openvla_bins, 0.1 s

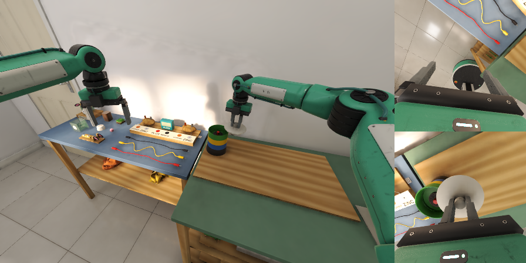R 196 -35 740, 0 82 57, 87 28 -41, 23. L -314 -36 533, 0 83 56, 100 -5 8, 110. Base. Camera 586, 0 -83 -56

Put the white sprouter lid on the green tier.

112 125 132 128 128 128 0 128 128 128 128 128 128 255 128 128 128
